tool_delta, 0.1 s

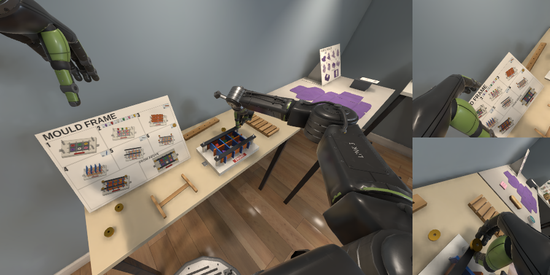R 171 455 599, 1 100 -1, 63 0 78, 18, tips 10 28 124, 23 65 126, 5 58 123, -10 43 56, -22 41 51. L -245 120 283, 0 100 0, 29 0 -96, 96, tips 15 12 123, 21 -106 124, 4 -106 125, -13 -107 122, -28 -104 102. Base. Camera 544, 0 68 74, 100 0 0

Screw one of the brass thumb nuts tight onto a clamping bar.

R504499500500501464516t504491500i500511500m500515501r500498504l500500503 L499500500500500500500 B500500500
